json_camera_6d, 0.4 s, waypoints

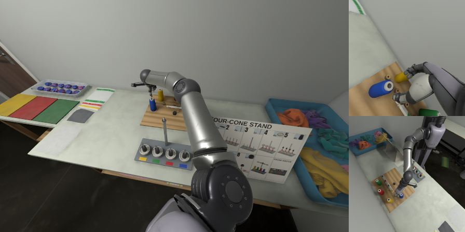R -151 -158 787, 0 66 75, 0 -75 66, 51, tips 12 8 105, 20 71 105, 5 71 106, -8 34 55. Base. Head -45 49. Camera 656, 0 -66 -75
{"arm": {"position": [-0.151, -0.158, 0.787], "rotation": [-1.000, 0.002, -0.004, -0.004, -0.754, 0.657], "gripper": 0.051, "thumb": [0.012, 0.008, 0.105], "index": [0.020, 0.071, 0.105], "middle": [0.005, 0.071, 0.106], "ring": [-0.008, 0.034, 0.055]}, "base": [0.000, 0.000, 0.000], "head": [-0.791, 0.849]}

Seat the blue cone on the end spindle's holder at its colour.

{"arm": {"position": [-0.160, -0.111, 0.839], "rotation": [-1.000, 0.002, -0.003, -0.003, -0.753, 0.658], "gripper": 0.051, "thumb": [0.013, 0.008, 0.105], "index": [0.019, 0.071, 0.105], "middle": [0.005, 0.071, 0.106], "ring": [-0.008, 0.034, 0.054]}, "base": [0.000, 0.000, 0.000], "head": [-0.790, 0.849]}
